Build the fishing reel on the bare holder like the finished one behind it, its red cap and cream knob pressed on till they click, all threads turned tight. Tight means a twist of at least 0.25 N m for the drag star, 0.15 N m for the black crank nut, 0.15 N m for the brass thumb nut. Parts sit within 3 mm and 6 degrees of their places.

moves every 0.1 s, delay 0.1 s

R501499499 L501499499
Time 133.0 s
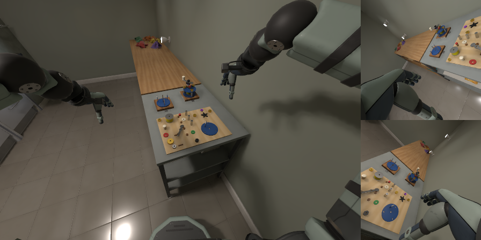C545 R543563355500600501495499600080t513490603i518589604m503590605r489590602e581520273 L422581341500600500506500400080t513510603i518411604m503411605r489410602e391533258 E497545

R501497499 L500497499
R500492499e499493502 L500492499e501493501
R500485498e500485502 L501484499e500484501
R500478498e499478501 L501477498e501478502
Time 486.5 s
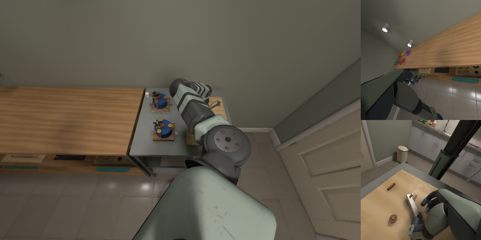C555 R550676360541590515490521403018t514518590i514561592m505537563r492534555e498584345 L364578242500600500581500442080t513510603i518411604m503411605r489410602e408530166 E446555

hold
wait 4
R500502500
R499505500
R499510500499500501500
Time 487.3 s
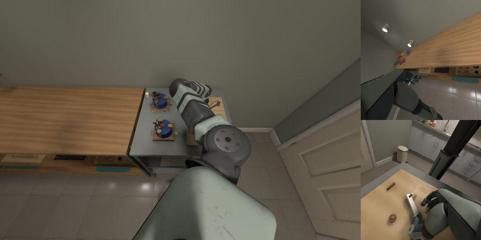C555 R549676360541590515490521403018t514518590i514561592m505537563r492534555e498585345 L364578242500600500581500442080t513510603i518411604m503411605r489410602e408530166 E446555

R500513500
R501513500
R500510500
hold
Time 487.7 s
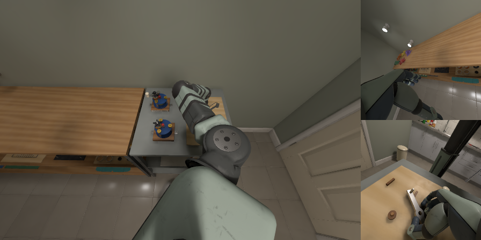C555 R549681360540590514490520402018t514518590i514561592m505537563r492534555e501588346 L364578242500600500581500442080t513510603i518411604m503411605r489410602e408530166 E446555

R500501499
hold
hold
Rt500501501i500499501
Rt500505501i500496501
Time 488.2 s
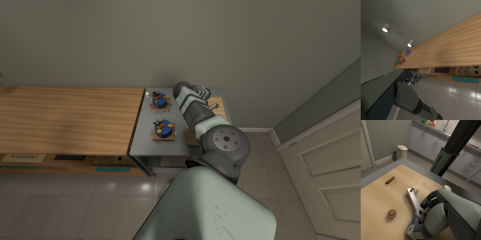C555 R549682360540590514490519402018t514518590i514560591m505537563r492534555e501588346 L364578242500600500581500442080t513510603i518411604m503411605r489410602e408530166 E446555

Rt500505500
Ri500496501
Ri500495500
Rt500502500
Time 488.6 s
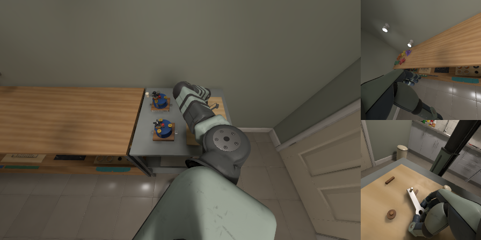C555 R549682360540590514490519402011t514523590i514556591m505536563r492534555e501588346 L364578242500600500581500442080t513510603i518411604m503411605r489410602e408530166 E446555

Rt500502500i500495500
Rt500500499i500499499
Rt500502498i500497498m500500498r500500498
Rm500500497
